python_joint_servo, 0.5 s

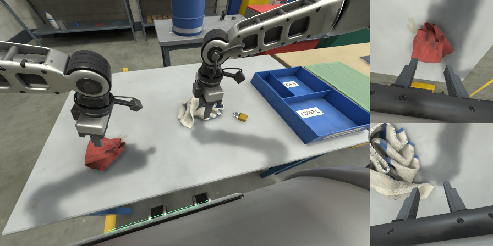R joints 113 41 -121 115 -80 69 -22, 391 -160 117, 0 0 -100, -100 -1 0, 46. L joints 107 33 -112 121 91 -95 -12, 357 179 135, 6 40 -92, -99 13 -1, 51. Torso joints 409. Base. Head -14 54. Camera 111 -17 453, 57 -14 -81, -24 -97 0
right.servo_j([1.970, 0.710, -2.112, 2.013, -1.401, 1.206, -0.387])
right.gripper.move(0.046)
left.servo_j([1.868, 0.573, -1.951, 2.119, 1.587, -1.666, -0.203])
left.gripper.move(0.051)
torso.move(0.409)
base.move(0.000, 0.000, 0.000)
head.move(-0.245, 0.942)

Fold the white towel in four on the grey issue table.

right.servo_j([1.863, 0.468, -2.099, 1.841, -1.408, 1.126, -0.275])
left.servo_j([1.907, 0.921, -1.818, 2.182, 1.717, -1.530, -0.466])
left.gripper.move(0.044)
